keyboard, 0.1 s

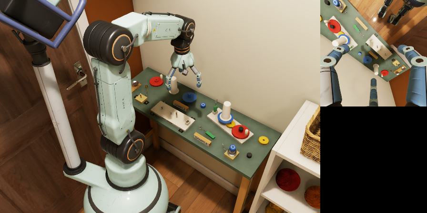R 33 790 892, 0 100 0, -90 0 44, 123, tips 0 -70 147, 60 35 147, -60 35 147. Camera 1100, -6 73 69, 100 8 0

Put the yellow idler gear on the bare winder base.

> d16 f10 s5 e3 x18 thumb 0 1 1 index -3 -2 1 middle 3 -2 1
